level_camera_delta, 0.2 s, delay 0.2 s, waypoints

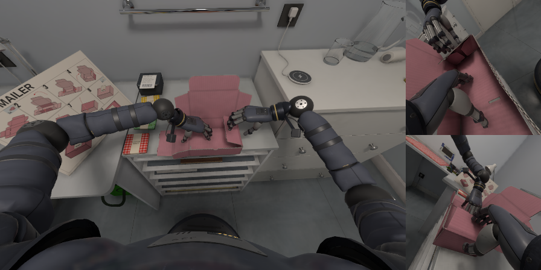R 144 487 366, -41 91 4, -90 -42 11, 60, tips 15 9 124, 21 83 125, 4 84 125, -12 85 122, -27 87 110. L -29 558 369, -1 100 5, -99 0 -15, 96, tips 16 12 123, 21 -104 125, 4 -106 125, -12 -107 121, -28 -103 103. Base. Camera 1355, 0 82 57, 100 0 0

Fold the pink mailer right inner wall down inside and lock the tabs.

R495511504500491495500t501500500i500501500m500500500r500500500l500500500 L495511497497500505491t501501500i500498499m502509502r500500500l500499499
